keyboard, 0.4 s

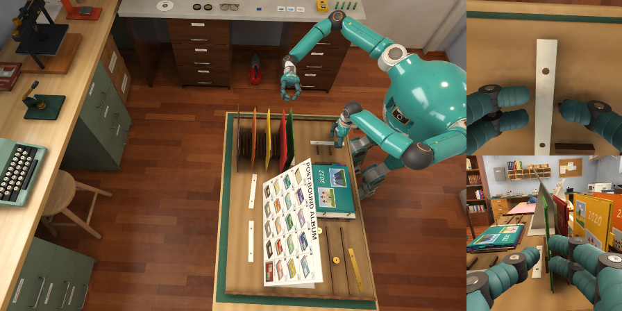R 276 1063 890, -7 0 -100, -100 1 7, 8, tips 0 -13 145, 12 12 147, -12 12 147. L 488 1164 714, 0 100 0, -6 0 -100, 25, tips 0 22 130, 12 -20 131, -12 -21 130. Base. Camera 2002, 0 88 48, 100 0 0

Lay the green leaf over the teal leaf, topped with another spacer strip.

L> a1 f22 q1 x1
